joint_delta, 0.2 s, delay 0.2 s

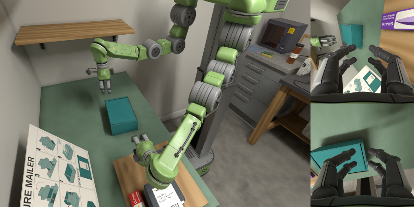R joints -6 12 64 32 128 137 -122, 591 -146 976, 0 0 -100, -26 -97 0, 29, tips 18 -23 146, 18 22 147, -18 22 147, -18 -22 146. L joints 31 38 34 9 105 -144 -63, 563 281 959, -4 -83 -56, 6 55 -83, 29, tips 19 23 146, 18 -23 147, -18 -22 146, -18 23 147. Torso joints 752. Base. Camera 715 693 1550, -37 -68 -64, -89 44 4

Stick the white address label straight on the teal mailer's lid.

R505484557438526466421501t500500500i500500500m500500500r500500500 L513530450506501511507501t500500500i500500500m500500500r500500500 B500500500
